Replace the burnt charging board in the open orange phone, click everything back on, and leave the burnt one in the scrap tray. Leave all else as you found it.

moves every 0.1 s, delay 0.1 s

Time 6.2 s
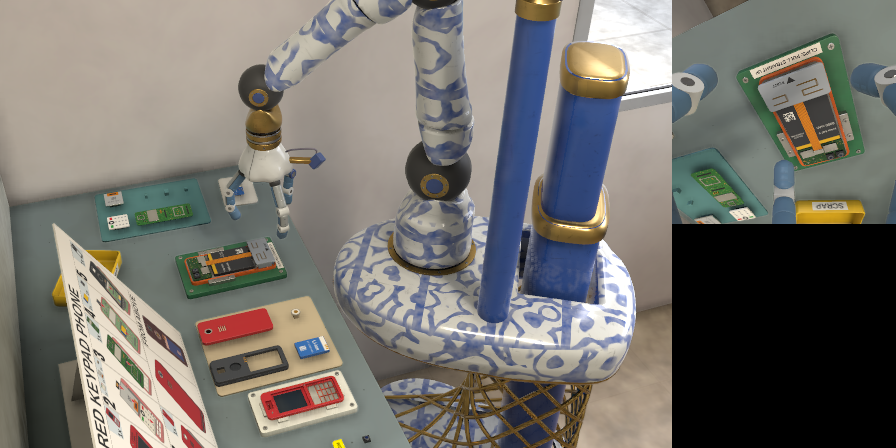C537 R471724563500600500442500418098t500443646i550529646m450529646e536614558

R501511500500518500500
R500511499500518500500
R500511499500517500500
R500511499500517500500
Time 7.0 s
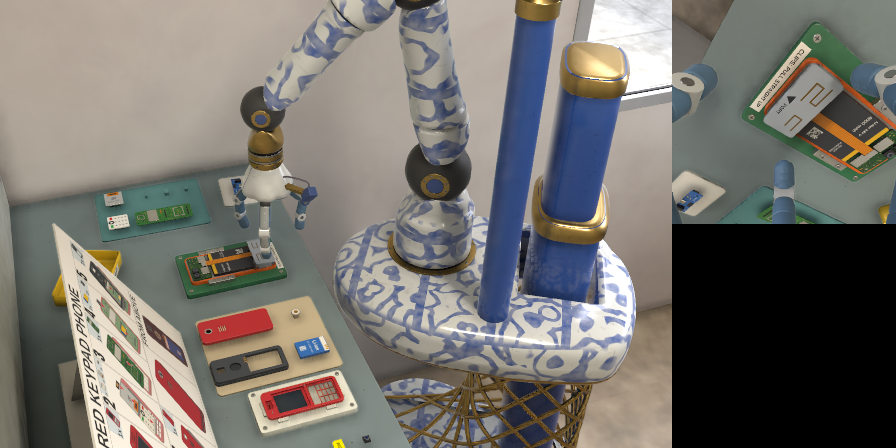C537 R471733562500600500409500458098t500443646i550529646m450529646e530615559

R500502500500506500500
hold
hold
R501504500t500502500i498499500m502499500
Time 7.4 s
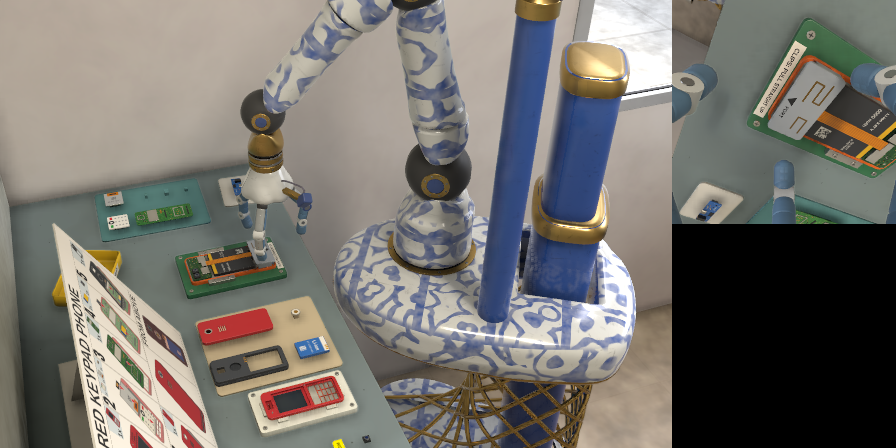C537 R471735562500600500405500468098t500443646i550529646m450529646e529615559

R501509500t500507500i492495500m508495500
R501514501t500502500i498499500m502499500
R502517501t500507500i491495500m509495500
R502514500t500498500i502501500m498501500
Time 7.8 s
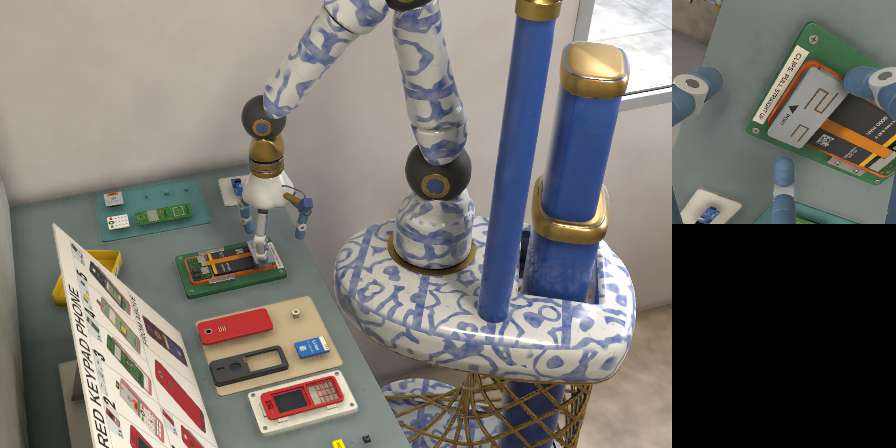C537 R472739562500600500405500468089t500447646i545526647m455526647e524616560

R500508500t500499500i498499500m502499500
R500505500t500503500
R500503500t500510499i499500500m501500500
Rt500512496i501500500
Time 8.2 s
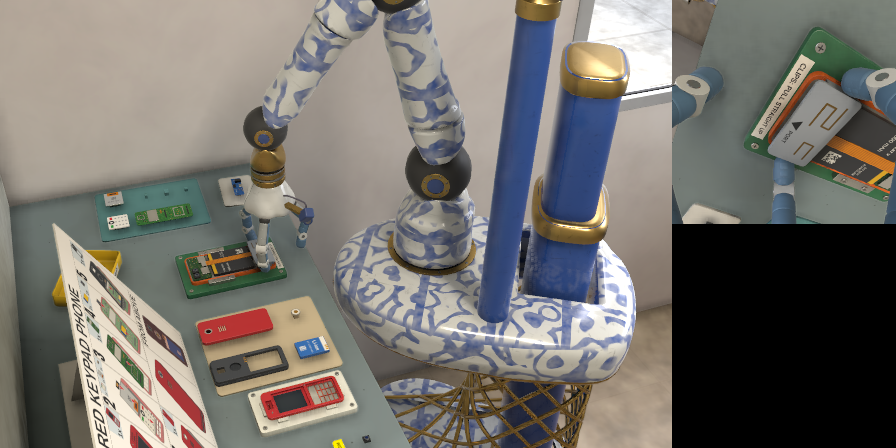C537 R472743562500600500405500468086t500449646i544526647m456525647e522617561

R500500500t500512493i501500500
R499500500t500505501i489494499m511493499
Rt500512501i475486495m524486495
R499500499t500519499i465480489m535480489
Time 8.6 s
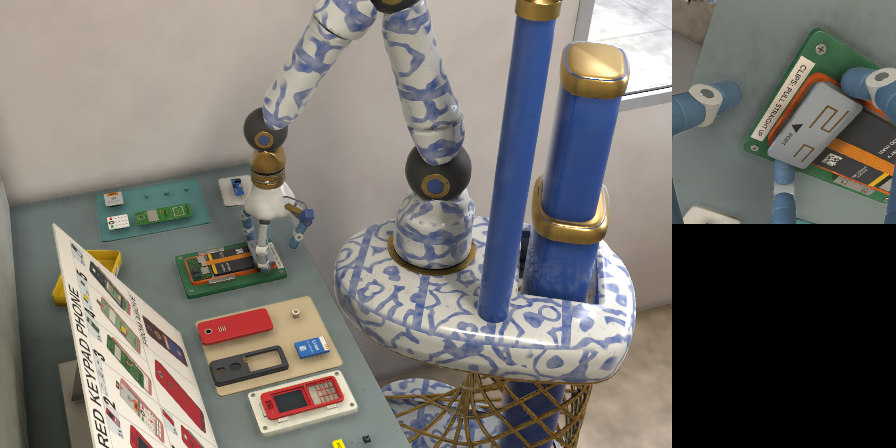C537 R472743562500600500405500468076t500461641i544525647m457525647e522617561

Rt500522494i463480486m537480486
R501500500500500500500t500514495
Rt500505498i464485487
R503499501t500500501m536486487
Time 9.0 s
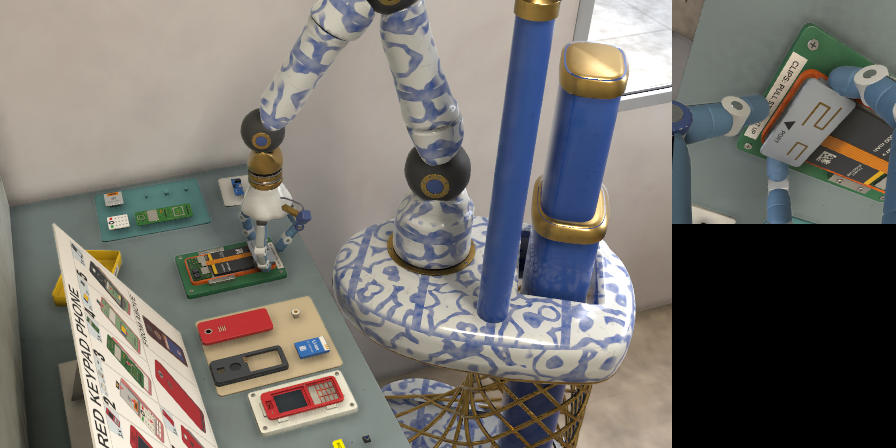C537 R470743562500600500405500468055t500482639i541517646m459517646e521617561

R503499501t500499501
R502498501
R502496501
R502495501
R502495501
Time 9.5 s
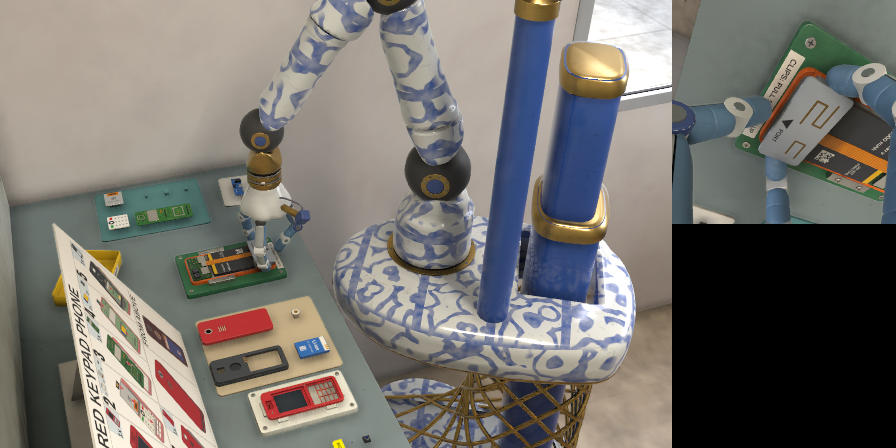C537 R470743562500600500405500468054t500482640i541515646m459515646e521617561

R502496501
R499497500
R499497499
hold
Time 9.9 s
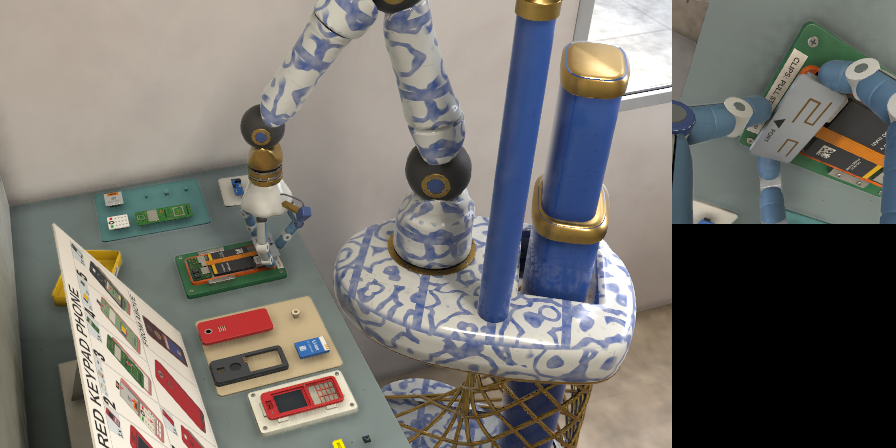C537 R471741562500600500405500468052t500482640i541510645m459509645e522616561

R500498500
hold
R500498500
R500498500
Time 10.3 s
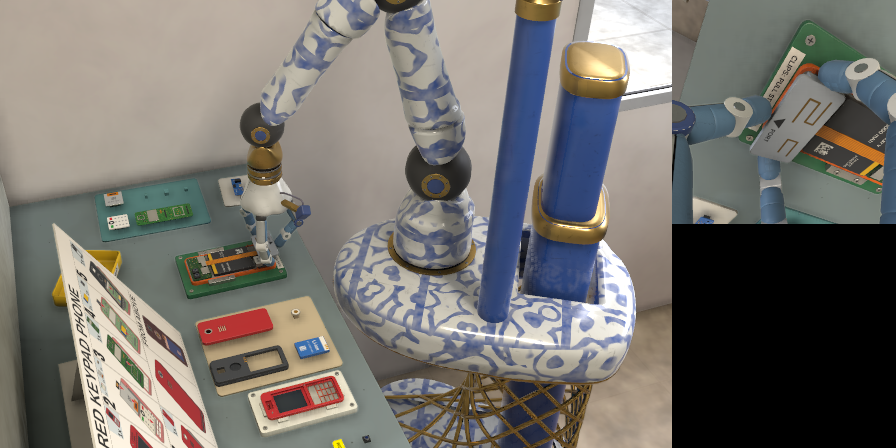C537 R471740562500600500405500468052t500482640i541510645m459509645e523616560

R500498500
hold
R500499500
hold
hold
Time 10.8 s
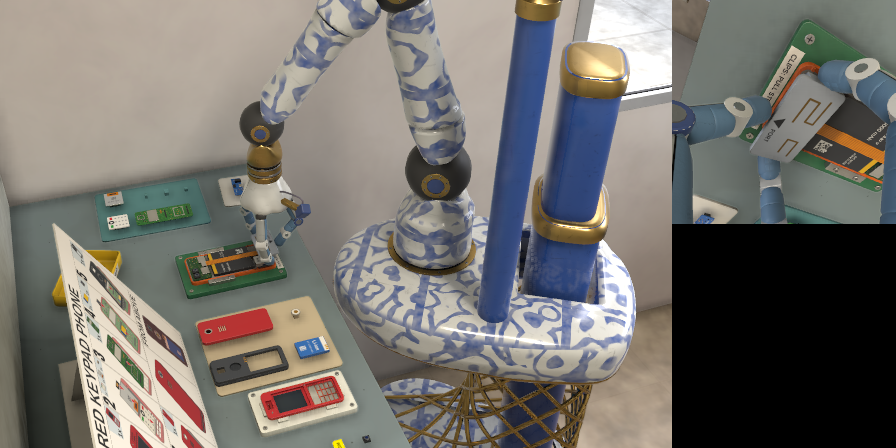C537 R470740562500600500405500468052t500482640i541510645m459509645e524616560

hold
R498494503t500498501i469491490m531491490
R495489508t500488504i480497496m520497496
R491490518t500476506i495506501m506506501
R485494528t500475506i501511502m499512502
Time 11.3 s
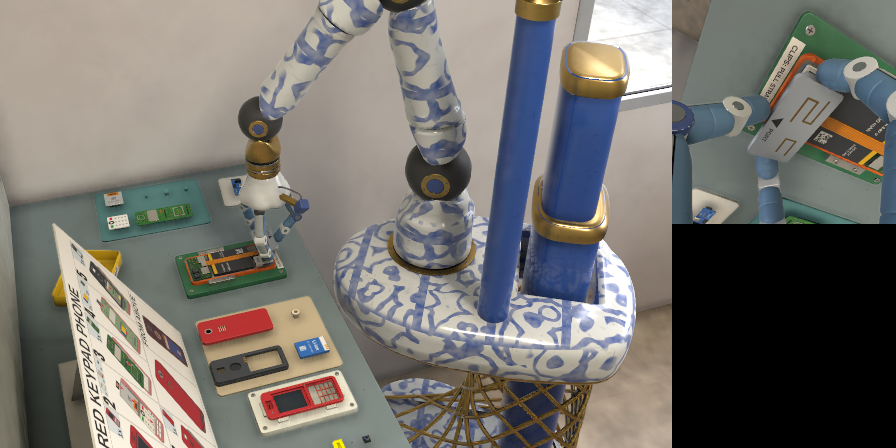C537 R470737563500600500405500468053t500479641i541508645m459507645e525616560

R480498537t500482503i501512502m498513502
R478501541t500492501i500509501m499510501
R478507540i498508500m501508500
R481513536i497508500m503508500
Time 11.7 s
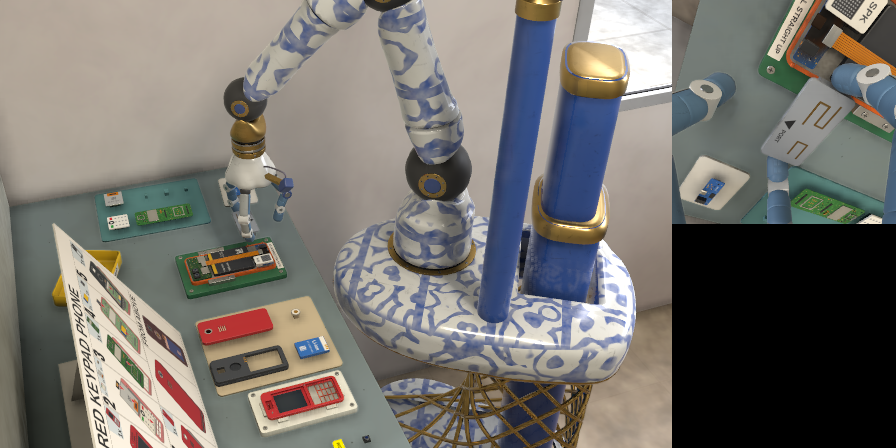C537 R461736580500600499405500468079t500454647i543521647m456521647e516619567

R487519525i496507499m504507499
R492521515i496504499m505505499
R496517507i495501499m505502499
R498510503t500495500i500501500m501502500
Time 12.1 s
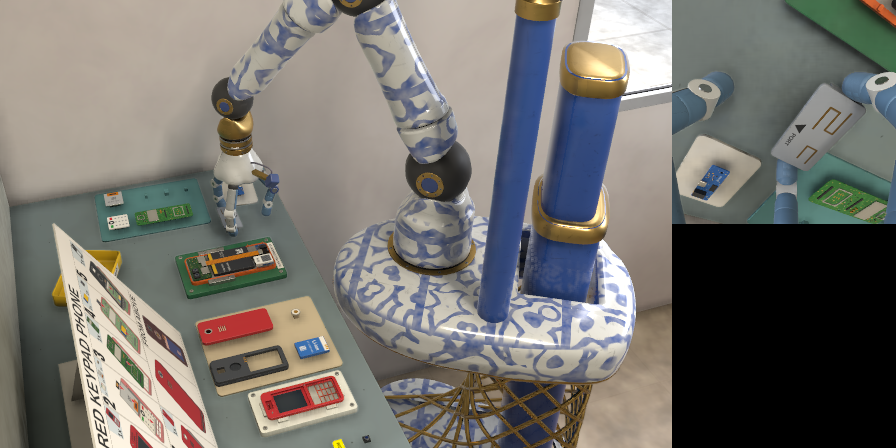C537 R456744589501600499405500468083t500454647i543529647m457529646e507623572

Rt500490500i505503500m496504500
R500501500i506503500m495504500
Ri505502500m494503500
Ri503499500
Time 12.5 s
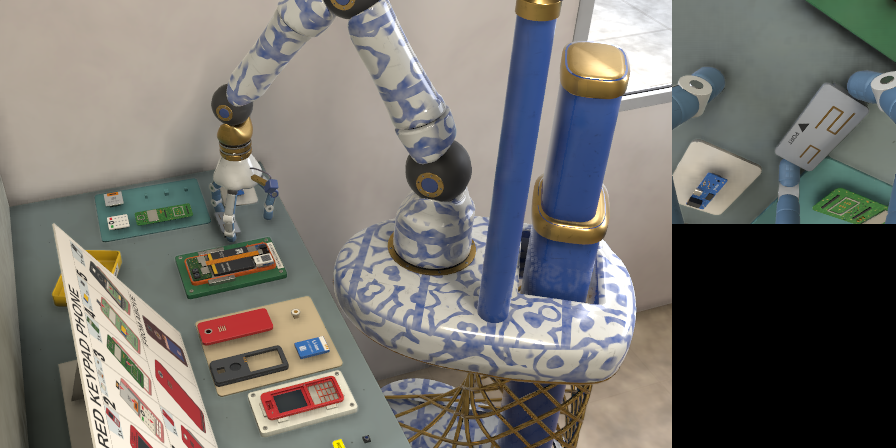C537 R455746590500600500405500468093t500446647i546531647m456531646e507624572

Ri502498500m495501500
Ri502497500m496500500
Ri502497500m496499500
Rm496498500
Rm497497500
Rm498497500
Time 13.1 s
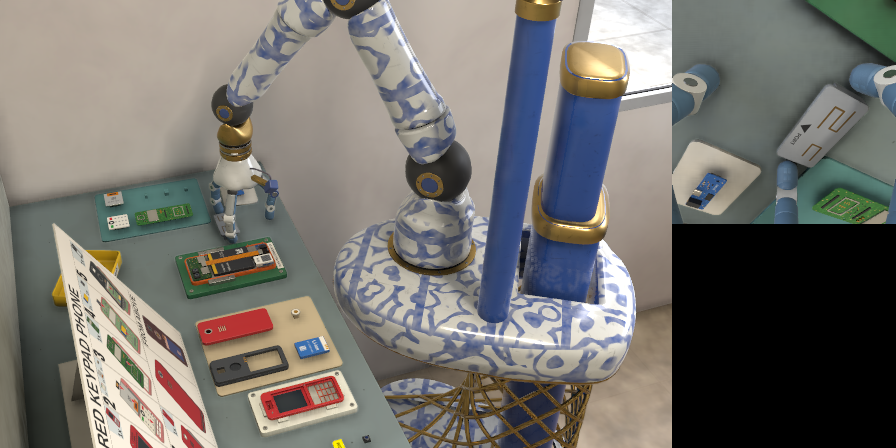C537 R455746590500600500405500468099t500444647i550528647m449530646e507624572

R500499500i500499500m499497500
R500493500m500498500
R500485500i499500500m502499500
R501482498501499501500m503500500
R503484494t500501500i497499500m503499500
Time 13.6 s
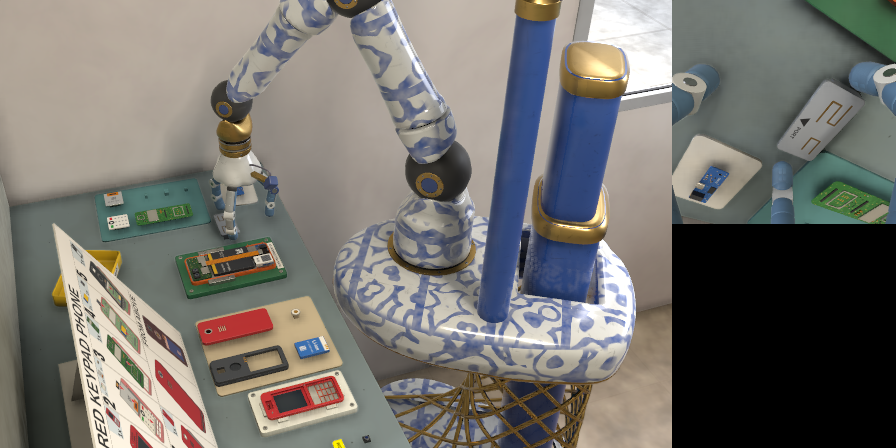C537 R455743590500600500405500468098t500444647i550528647m448528646e509623571

R506488484502500501500t500507500i492496500m507497500
R509492475502501501500t500511500i489494500m511494500
R512496470502501502500i489494498m511494500
R513499468502500502500t500508498i489494493m511494495
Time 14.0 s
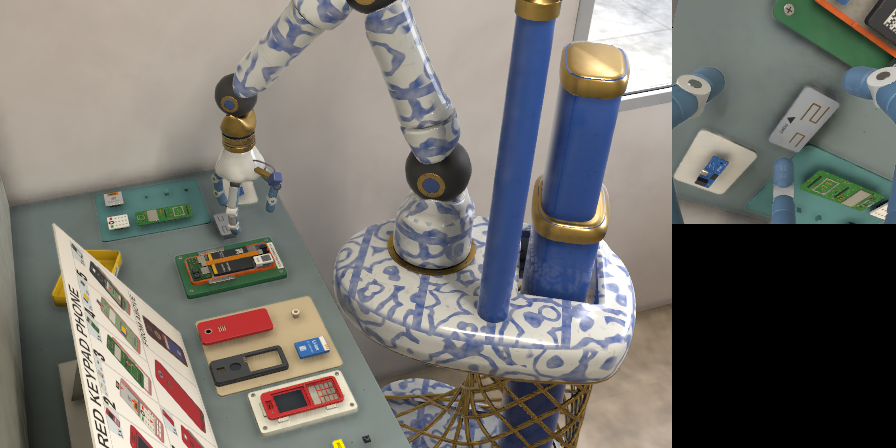C537 R458737582498600503405499468081t500452647i542524647m457525646e517618565

R513499467502500501500t500509493i489494489m510494491
R513500466502500501500t500511489i489494488m511494487
R513501466502500501500t500512488i491495492m510494490
R513502467502500501500t500511492i497499496m505497494
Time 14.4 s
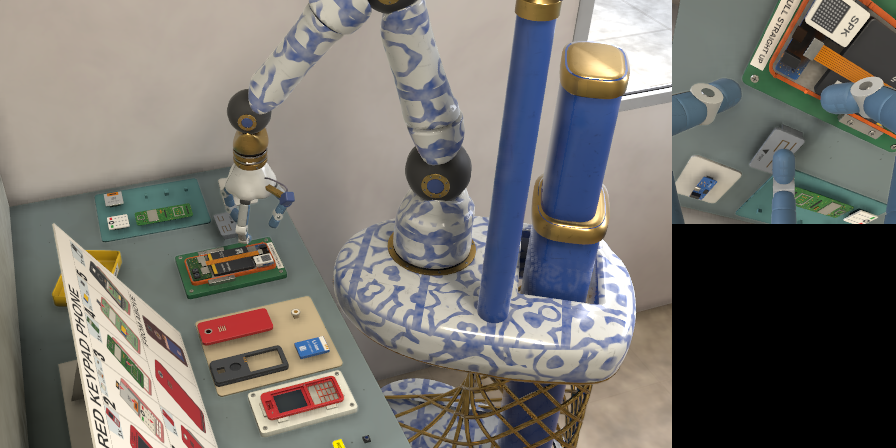C537 R463737569495600506405498468055t500462641i529517637m469518638e522617561

R510505473502500501500i498499499m503498498
R508509478502500502500t500503500i498499499
R506510486t500500504i491495496m508495496
R504508492501500501500t500492504i498499500m502499500
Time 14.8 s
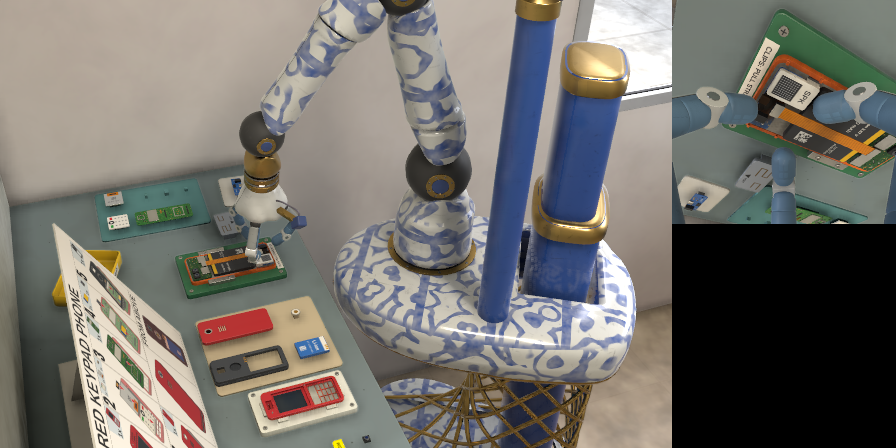C537 R468740557493599510405496468040t500472634i525514633m475514632e524616557

Rt500501498
R500501499i503502502
hold
hold
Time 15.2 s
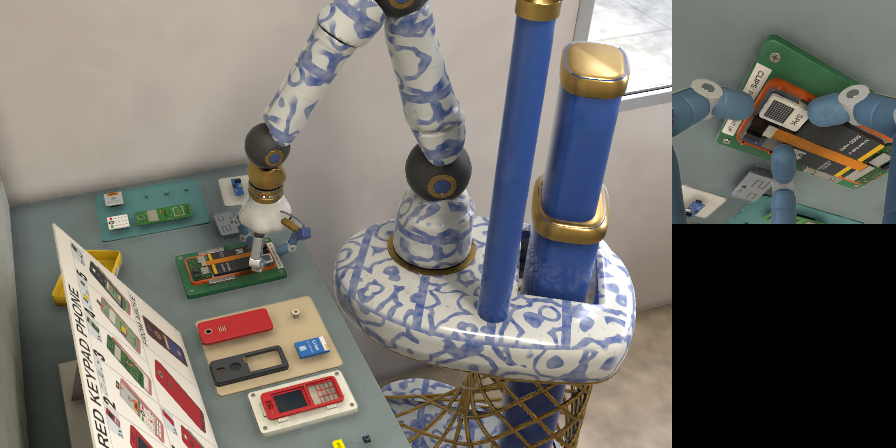C537 R468742556492599511405496468038t500472633i523513633m477513632e523616556

R499503500
R499507501
R500509501
R501507500
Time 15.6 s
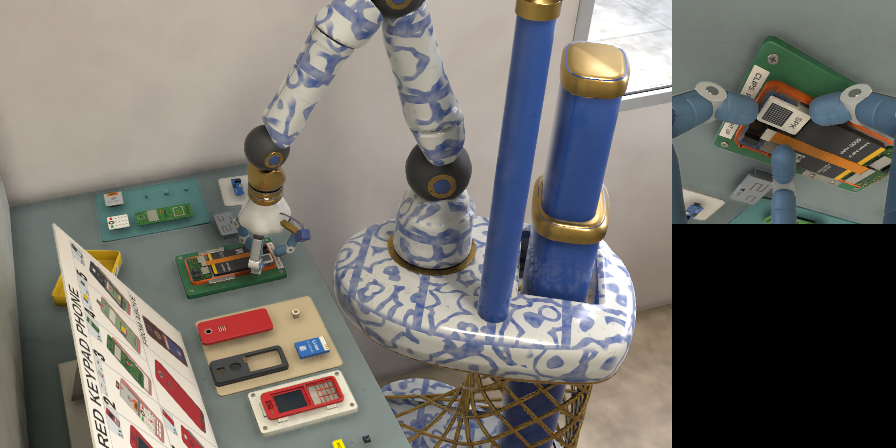C537 R468744556492599511405496468037t500473632i523514633m477513632e520617556

R500504500
hold
hold
Rt500503500m501500501
Rt500509500m506497501
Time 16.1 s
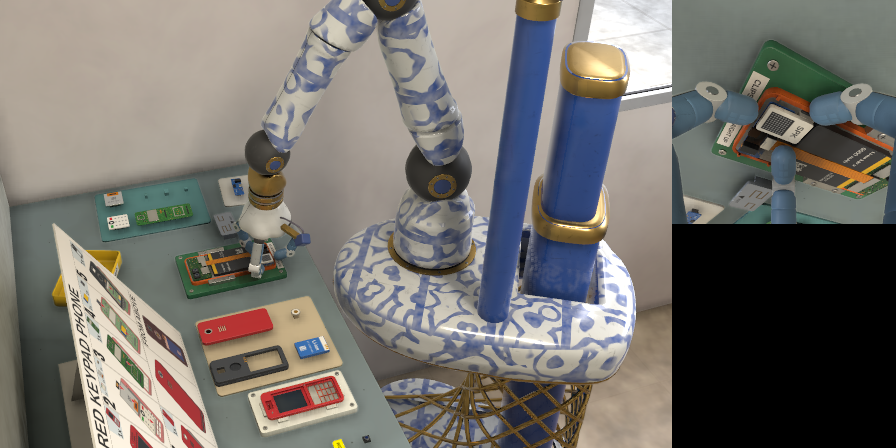C537 R468745556492599511405496468037t500473632i523514633m477513632e519617556

Rt500501499i498499499m501500500
Rt500503498i492495496m506497497
Rt500506495i486492491m510494493
Rt500511494i482489488m515491490
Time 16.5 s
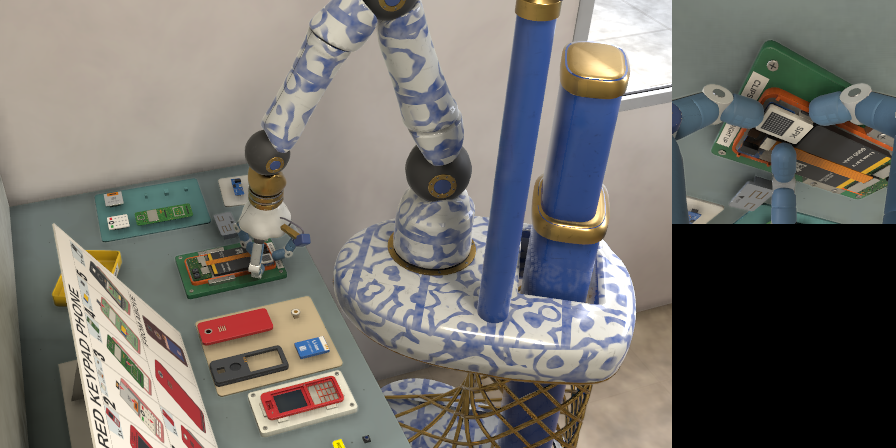C537 R468745556492599511405496468029t500478631i521511631m481511630e519617556

Ri485492490
Rt500509497i488494494m513493493
Rt500506498i491496496m510495495
hold
Rt500507497i489495494m512493493
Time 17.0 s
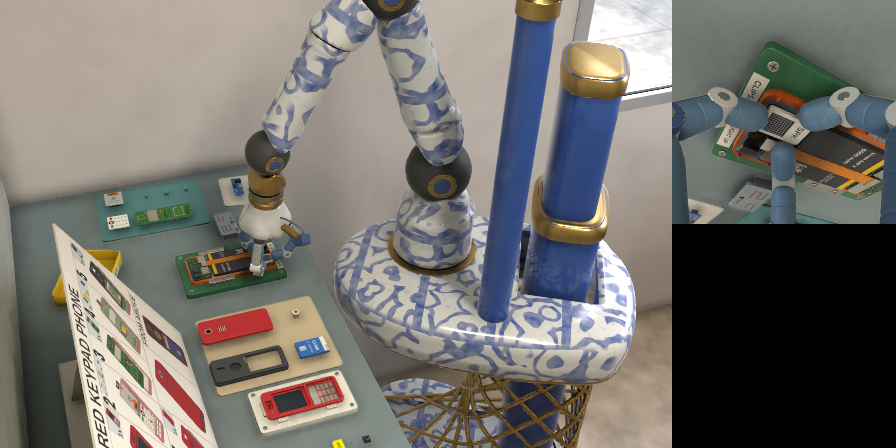C537 R468745556492599511405496468025t500480631i518509630m481511631e519617556

Rt500508495i487494492m514492491
Rt500510495i485493491m515492490
Rt500510494
R500499500
R500498500m516492489
R500497500t500508495i487495492m514493490
R500496500t500509495i486494491m515492490
R499497500i485496490m516491488
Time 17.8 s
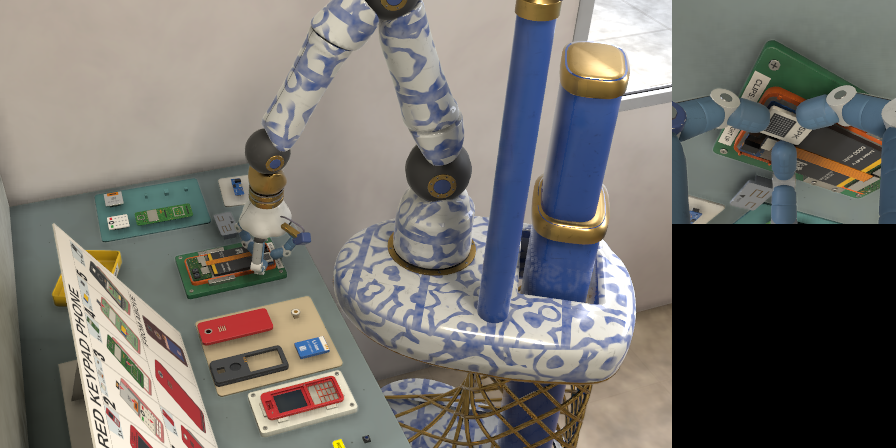C537 R468744556492599511405496468023t500482630i518507631m482510631e520617556

Rt500504499i487498493m513495492
R499498500t500502500i489500495m511497493
Rt500503499i487499493m513496491
Rt500504498i486498492m515495489
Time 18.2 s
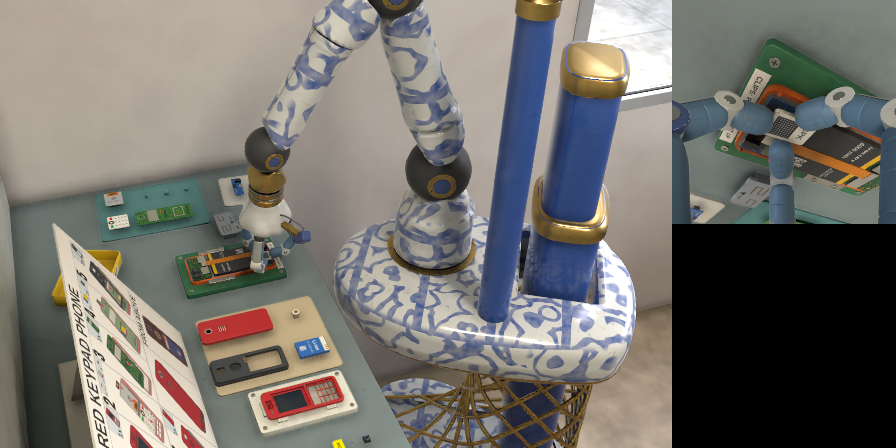C537 R468744556492599511405496468020t500483629i517507630m482508631e521617556

R499499500t500505498i485497491m516495489
Rm516495488
Rt500504498i485498491
R499499500
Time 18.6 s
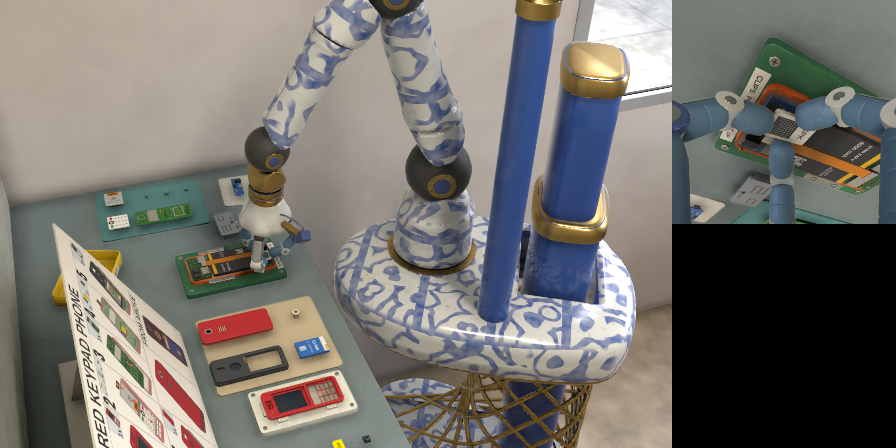C537 R468744556492599511405496468020t500484629i517507630m482509631e521617556

Rm517495488
hold
R501500499t500500501i488501494m513497492
R501500498t500499501i489501494
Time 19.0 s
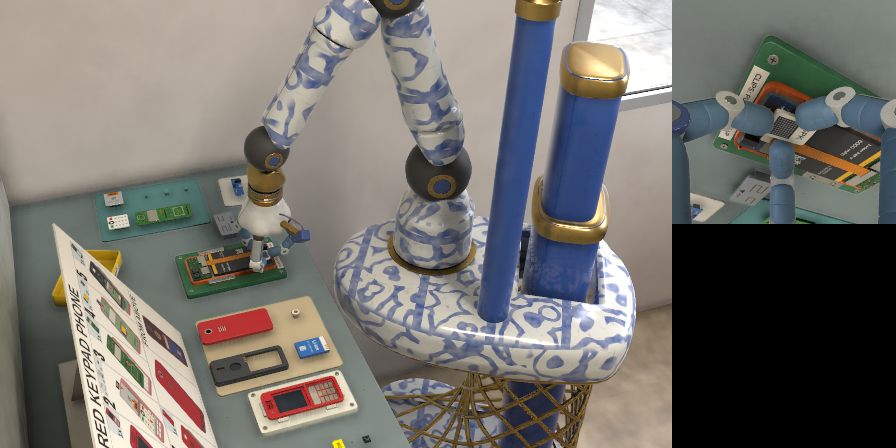C537 R468743556492599511405496468020t500484629i517507630m482509631e521617556

Rm513497491
hold
hold
R500493501499500500500t500499501i491502496m510499493
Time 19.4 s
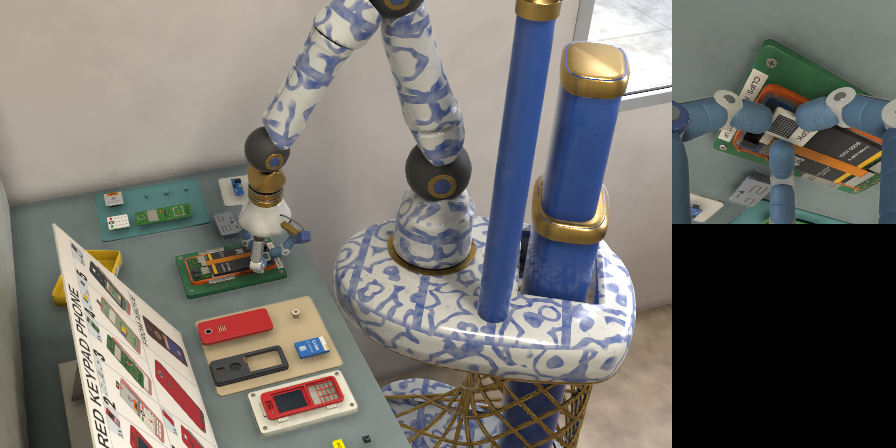C537 R468743555492599511405496468021t500483630i517508630m482509631e521617556

R500486505498500500500t500497501i492503497m509500494
R499485516498500500500t500500499i495499498m505499497
R498488527497500501500t500499499i497499499m504499498
R497493537497500501500t500501499
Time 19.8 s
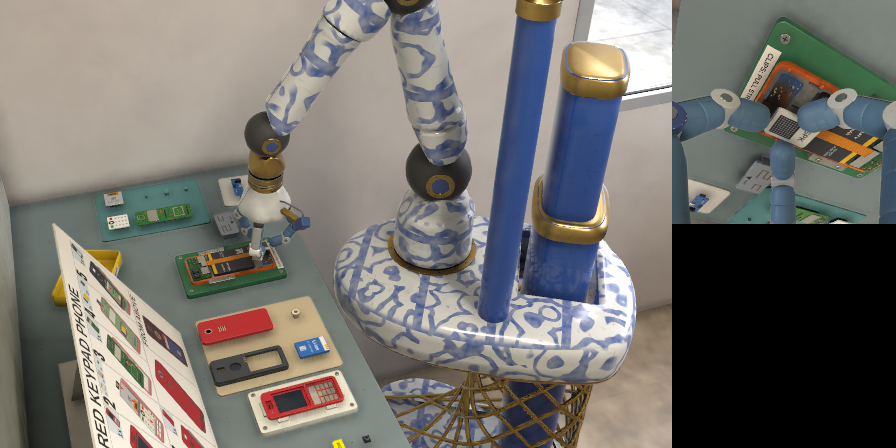C537 R468738559492599508406495468022t500481630i517508630m482510631e526616557

R497498544497500501500i496499498m505498497
R496500547497500501500t500501500i495499498m506498497
R496502546497500501500t500502499m507497496
R497509542498500501500t500501499
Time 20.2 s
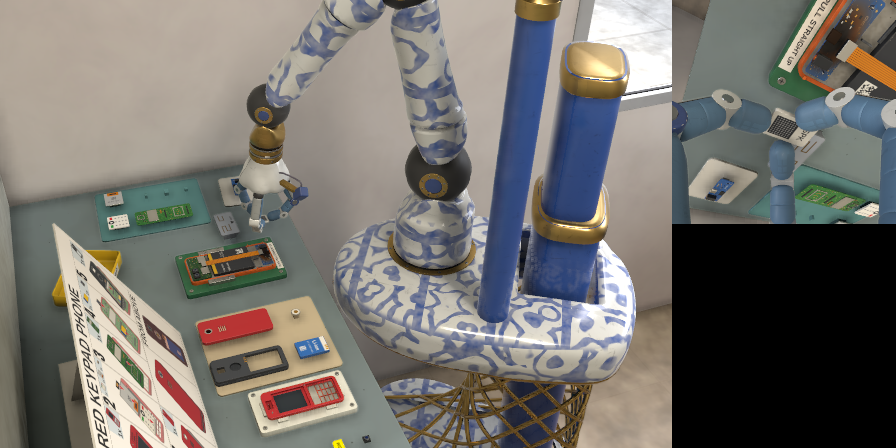C537 R466737578490599503406491468021t500482630i517507630m482509631e526616562

R497516537498500501500m506498497
R498520526498500501500i496500498m505499497
R499521514497499501500t500499501i497501499m504500498
R500516506t500498501i498501499m503500498
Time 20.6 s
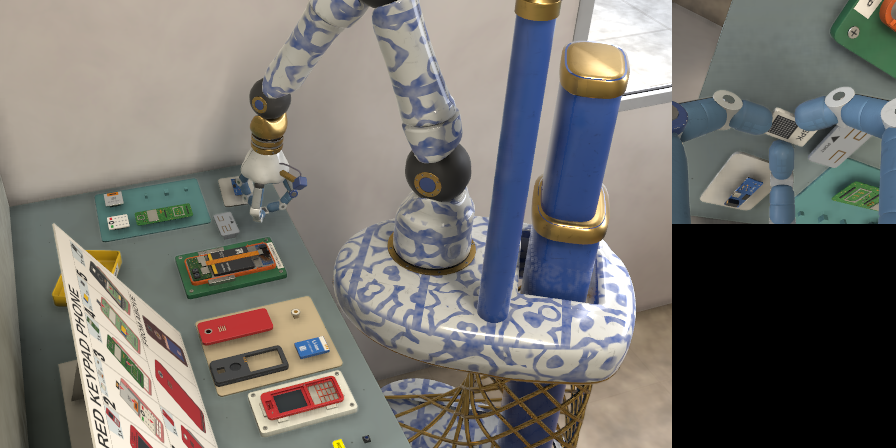C537 R465746591489599497406489468021t500483629i517507630m482509631e517619572

R500510503499500501500t500496502i500503501m501501500
R500504501t500498501i499502500m502501499
R500501500499500500500m502500499
Rt500499501i500501500m501501500
